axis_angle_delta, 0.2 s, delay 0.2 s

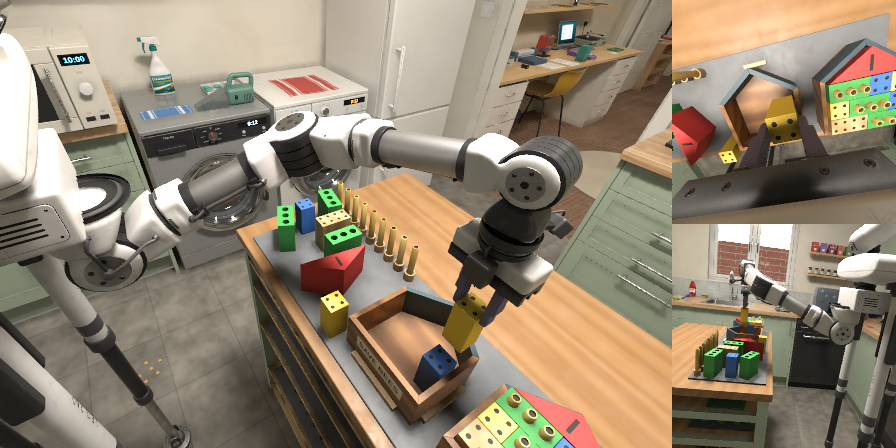R 669 -396 206, 0 1 -100, 0 -100 -1, 38. Base. Camera 316 -536 606, 45 63 -63, 83 -55 4

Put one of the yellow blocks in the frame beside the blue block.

position: 0.1 -0.2 -1.3; rotation: -0.79 0.14 -0.60 0.5; gripper: 2.8
base: 0.0 0.0 0.0
